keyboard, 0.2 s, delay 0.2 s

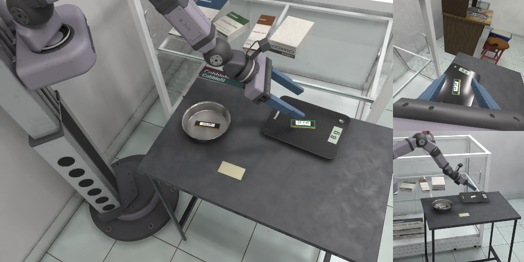R 194 673 565, 77 63 -14, -18 0 -98, 79. Camera 787, -10 80 59, 99 13 0

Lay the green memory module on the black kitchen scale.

esc
